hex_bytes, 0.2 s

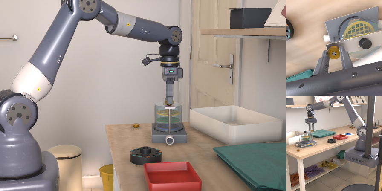R 92 237 1331, 1 100 0, -1 0 100, 27. Camera 391, 0 16 99, 100 0 0

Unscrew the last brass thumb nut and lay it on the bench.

8007FF8007E7803638D33
